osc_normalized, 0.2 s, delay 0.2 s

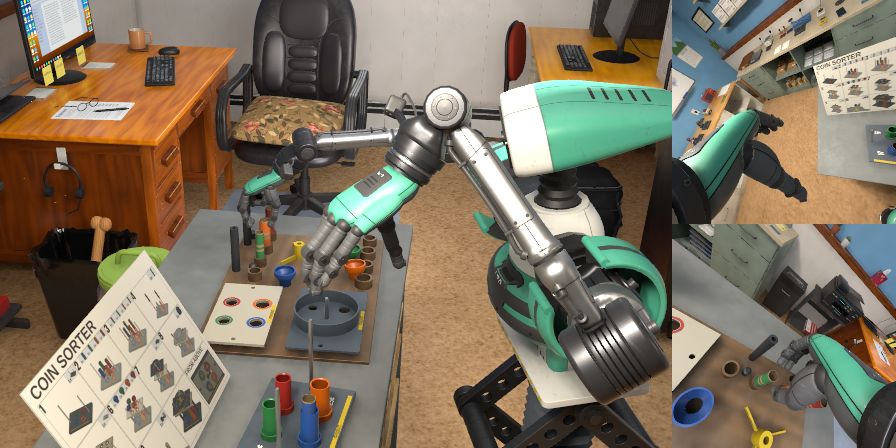R 528 -523 122, 0 0 -100, 96 -28 0, 32, tips 15 23 124, 23 71 125, 6 70 125, -10 40 66, -21 40 59. L 425 331 480, 0 -1 -100, -96 -26 0, 96, tips 15 12 123, 21 -106 124, 4 -106 125, -13 -107 122, -28 -104 102. Base. Camera 548 1185 977, -10 -89 -45, -99 11 1

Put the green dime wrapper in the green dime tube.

[0.012, 0.010, -0.078, 0.000, 0.000, 0.000, 0.32, 0.000, 0.000, 0.000, 0.000, 0.000, 0.000, 0.000, 0.000, 0.000, 0.000, 0.000, 0.000, 0.000, 0.000, 0.000, 0.000, 0.000, 0.000, 0.000, 0.000, 0.000, -1.00, 0.000, 0.000, 0.000, 0.000, 0.000, 0.000, 0.000, 0.000, 0.000, 0.000, 0.000, 0.000, 0.000, 0.000, 0.000, 0.000, 0.000, 0.000]
